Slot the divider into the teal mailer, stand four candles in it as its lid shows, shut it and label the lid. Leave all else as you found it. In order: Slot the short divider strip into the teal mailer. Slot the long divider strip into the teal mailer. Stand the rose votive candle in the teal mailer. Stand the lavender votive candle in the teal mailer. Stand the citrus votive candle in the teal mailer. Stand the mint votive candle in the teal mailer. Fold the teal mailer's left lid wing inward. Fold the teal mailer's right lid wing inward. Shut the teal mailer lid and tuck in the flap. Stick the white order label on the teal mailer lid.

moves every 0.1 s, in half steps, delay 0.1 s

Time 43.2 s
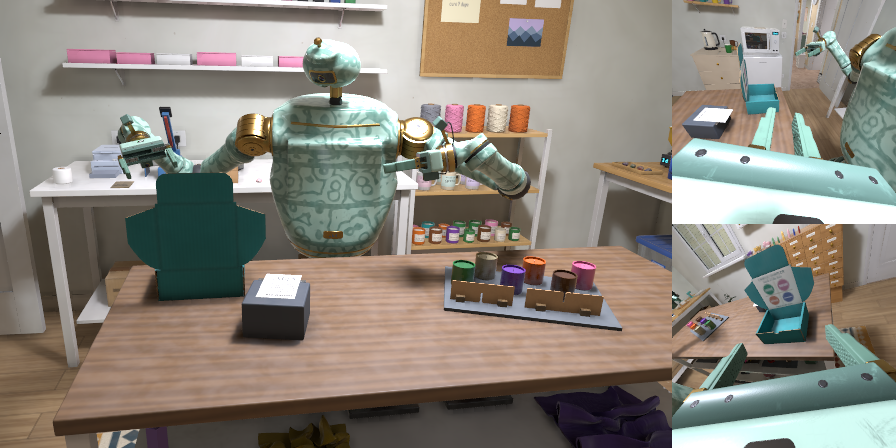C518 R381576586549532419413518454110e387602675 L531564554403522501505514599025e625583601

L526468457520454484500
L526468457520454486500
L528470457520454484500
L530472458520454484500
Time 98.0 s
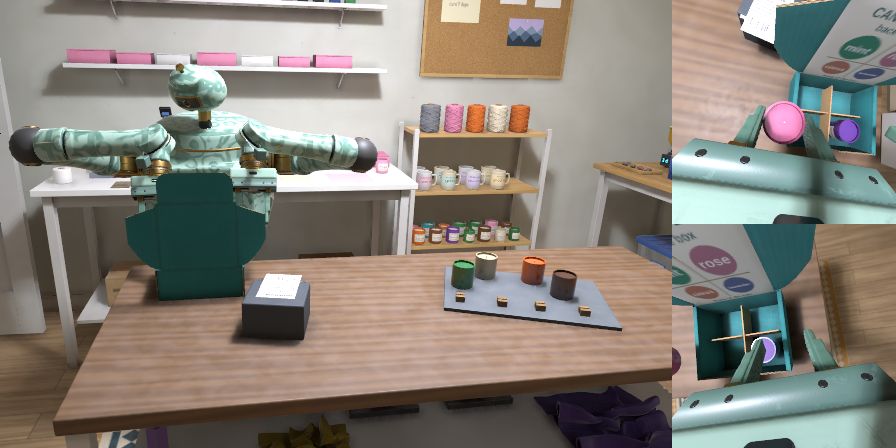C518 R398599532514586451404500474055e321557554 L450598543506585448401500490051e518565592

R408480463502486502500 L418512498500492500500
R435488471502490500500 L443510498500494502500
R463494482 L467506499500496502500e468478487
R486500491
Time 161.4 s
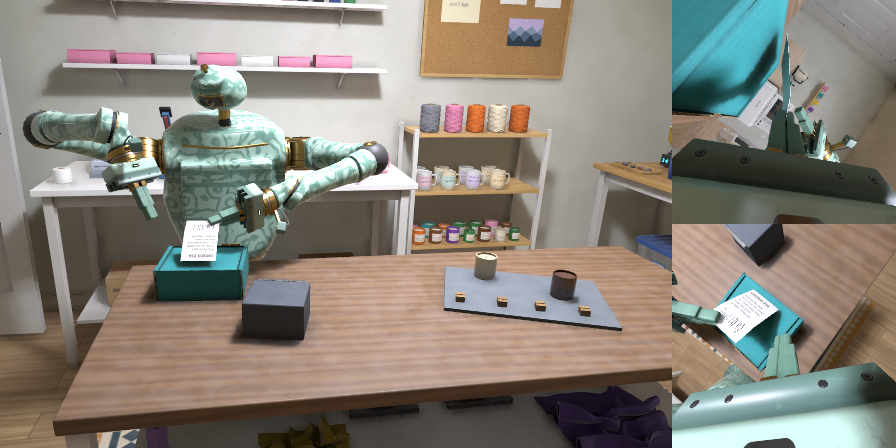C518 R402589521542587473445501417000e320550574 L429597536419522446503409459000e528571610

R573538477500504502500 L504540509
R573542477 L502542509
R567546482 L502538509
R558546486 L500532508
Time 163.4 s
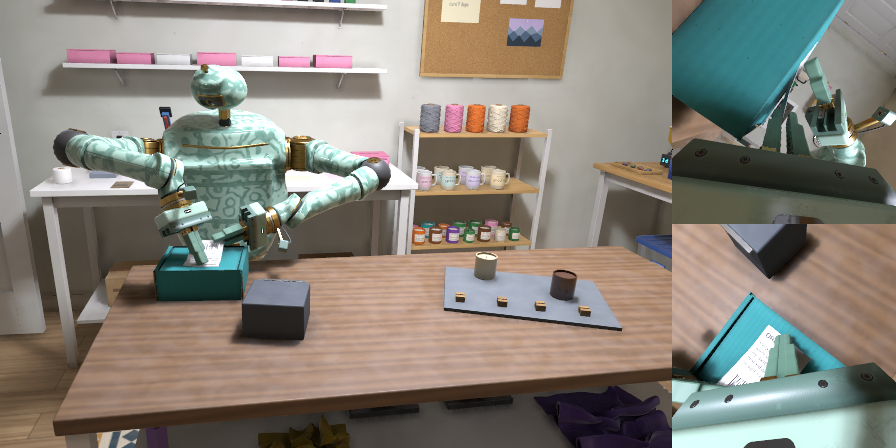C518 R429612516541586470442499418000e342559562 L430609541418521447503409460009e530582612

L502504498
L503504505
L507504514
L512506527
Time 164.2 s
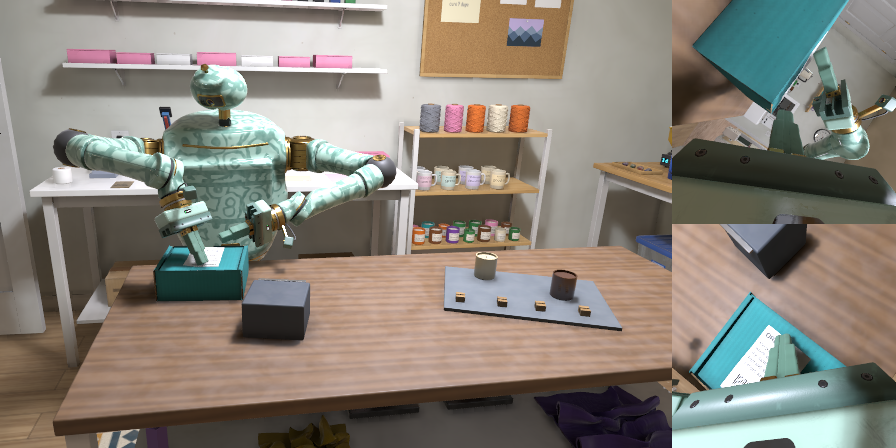C518 R429612516541586470442499418000e342559562 L432610550418521446503408460000e535581617

L506538512
L505536495
L503528486
L502518484
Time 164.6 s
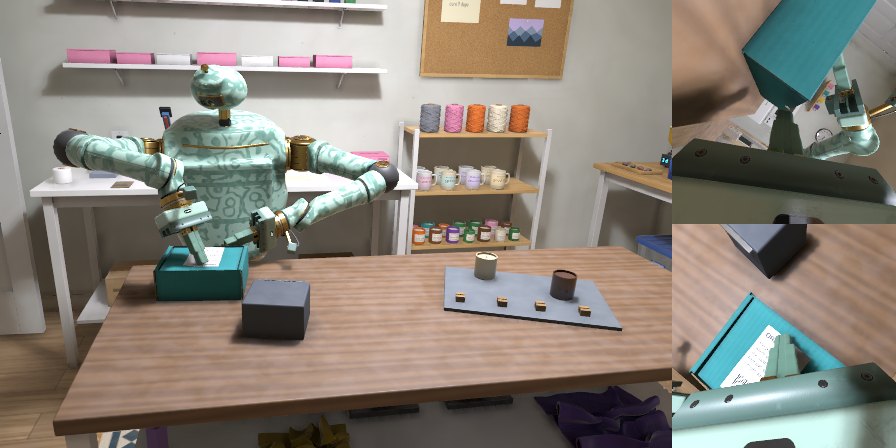C518 R429612516541586470442499418000e342559562 L434616554418521447503408460000e537587620

R500516498 L503510488
R500516502
R500516510 L501506494
R498516520
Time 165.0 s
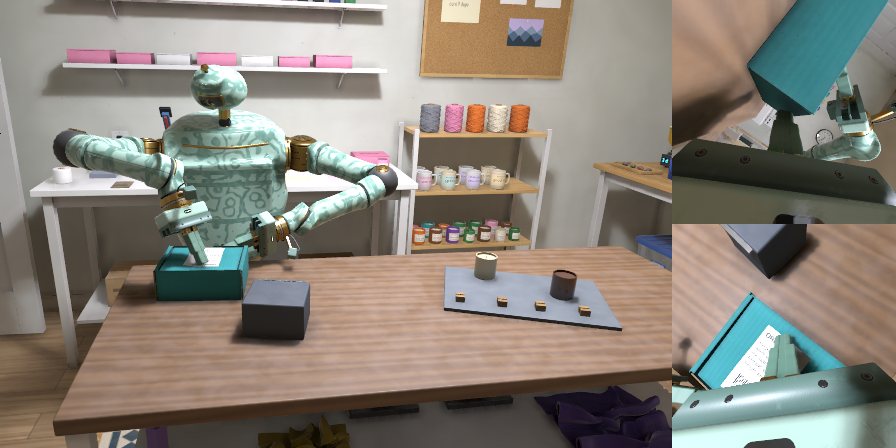C518 R429612516541586470442499418000e342559562 L434618553418521447503408460000e537589620

R498518526 L501504496
R499518531
R499518533e484482509
R498518534
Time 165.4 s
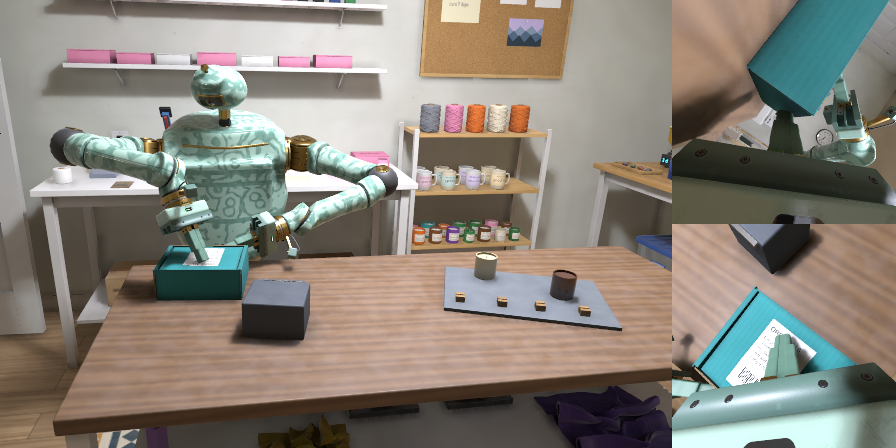C518 R429612520541585469442498419000e340558563 L434618553418521447502409460000e537589620

R498518534
R498518534
R499518533
R499518531
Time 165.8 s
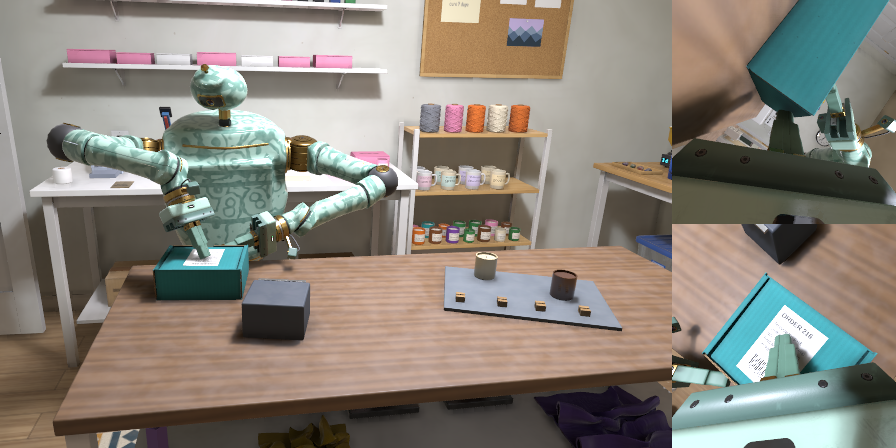C518 R428612527541586469442498418000e338556564 L434618553418521447502409460000e537589620

R499518533
R498518534
R498518534
R497518532
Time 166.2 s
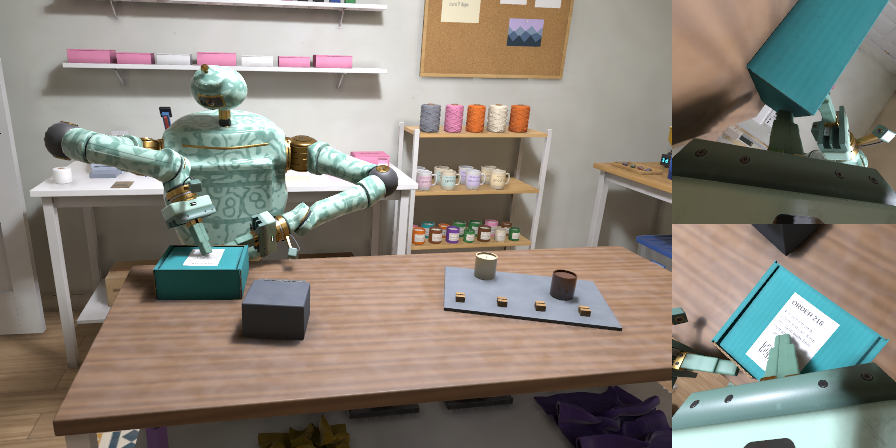C518 R428613533541585469442498419000e336555565 L434618553418521447502409460000e537589620

R497518532
R497518532
R498518528
R499518522
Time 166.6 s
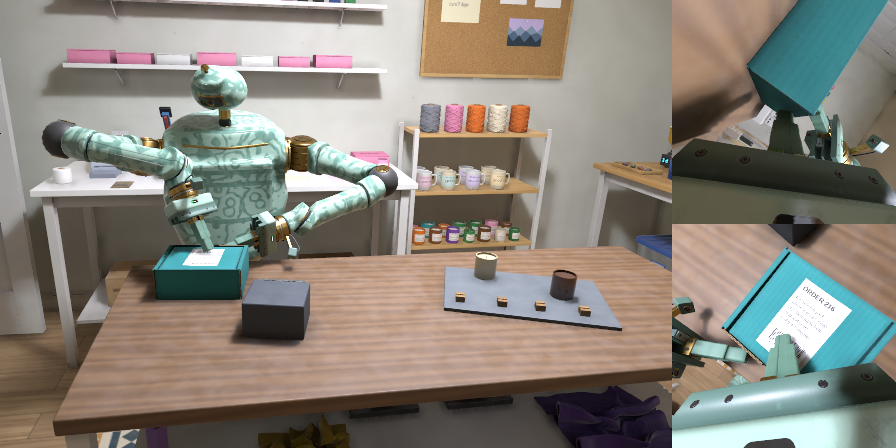C518 R427613539542585469442498419000e334555566 L434618553418521447502409460000e537589620

R500518516
hold
R500516508
hold
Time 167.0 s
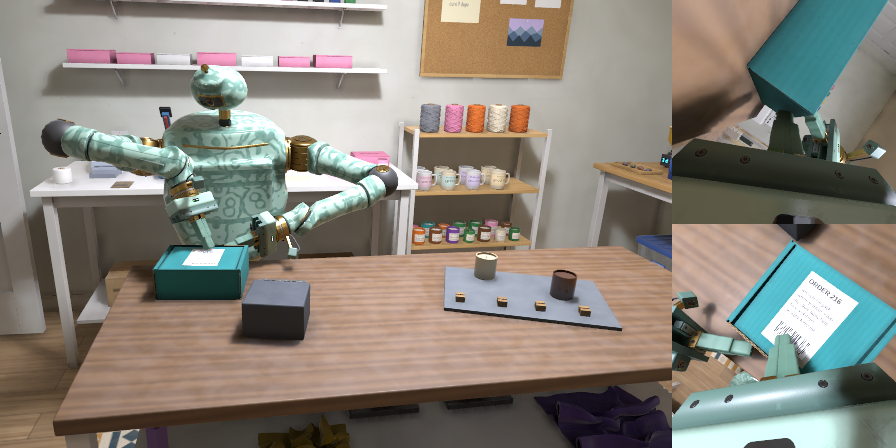C518 R427613541541586469442498419000e334554566 L434618553418521447502409460000e537589620

hold
hold
hold
R500506502 L505498497
R498492502 L512490503
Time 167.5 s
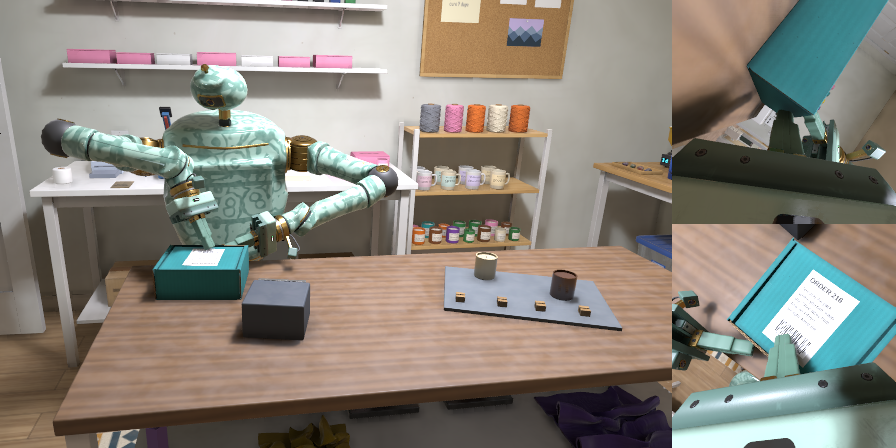C518 R427613542541586469442499419000e334554566 L434618553418521447502409460000e537589620

R492464500 L524472513500498498500
R484438500502498500540 L534458524501500496540
R466424505502498500540e455456535 L547442527498502489540
R449420507500500500535 L557434527499506479535
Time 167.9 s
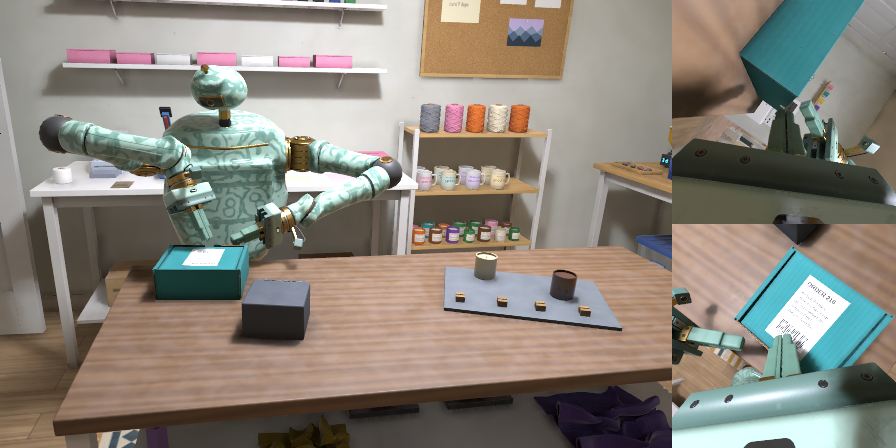C518 R425605542541586471443500418015e331551568 L439612556419522446501409460015e540581624

R436424510 L562432526497508469500
R431432513 L561438522496508464500
R444450510 L550454513498506471500
R464468506 L535470508499504479500
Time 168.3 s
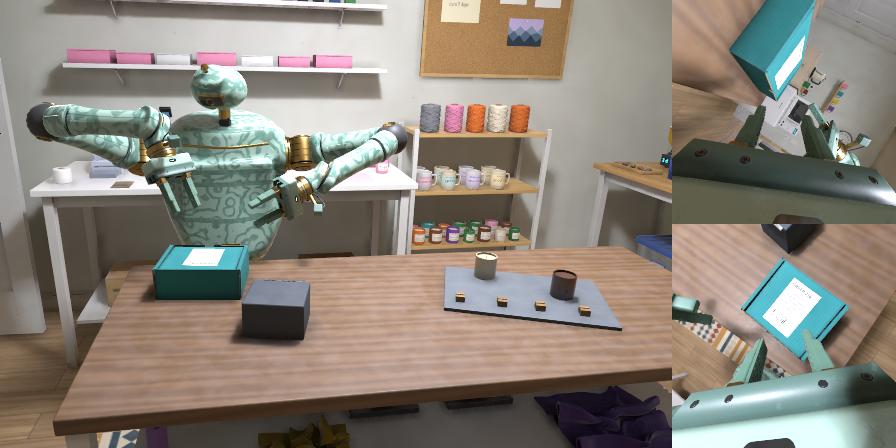C518 R412588545542586471442500418050e319545576 L451597563422537449481409463050e544556637

R484486500 L518490502501502488500
L507500497
hold
hold
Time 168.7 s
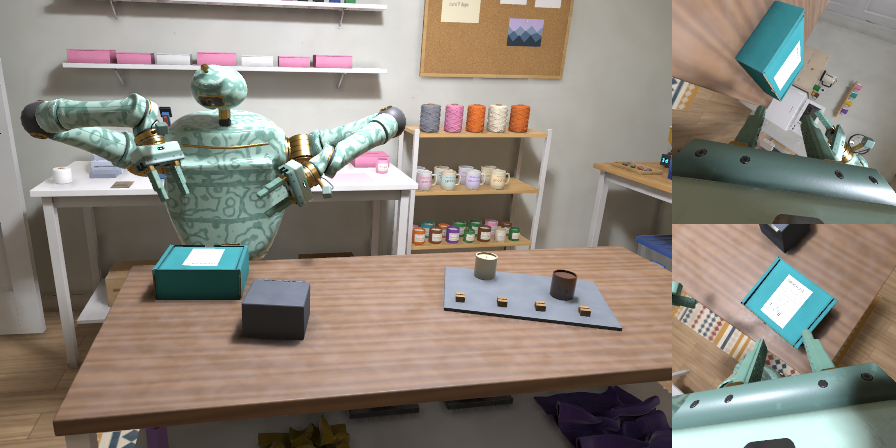C518 R407583547541586471443500418050e315545579 L456593564425544450472411463050e543548642

hold
hold
hold
hold
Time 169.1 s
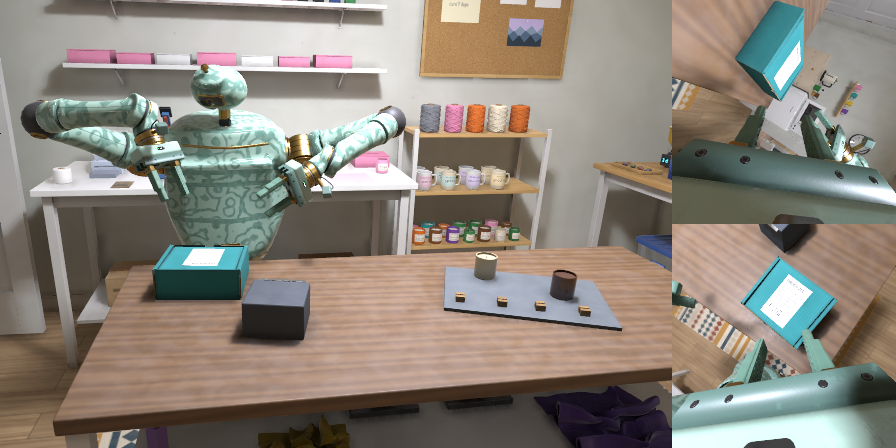C518 R407583546541586471442500418050e315545579 L456592564425544450472411463050e542548642

hold
hold
hold
hold
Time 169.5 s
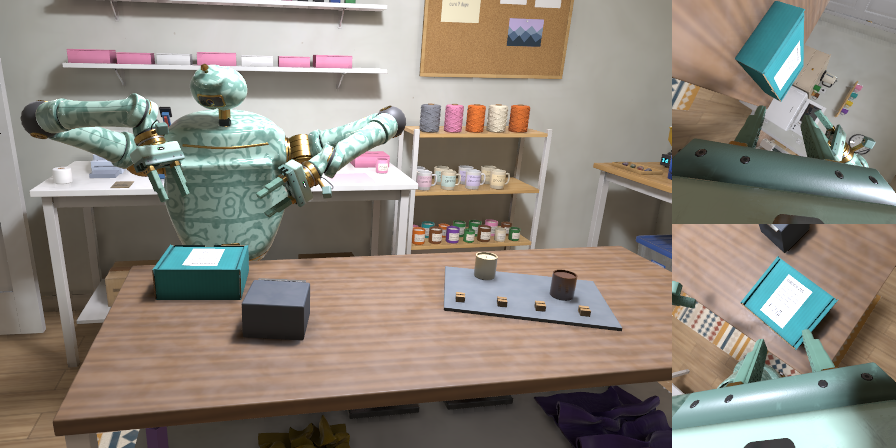C518 R407583546541586471442500418050e315545579 L456593564425544450472411463050e542548642

done
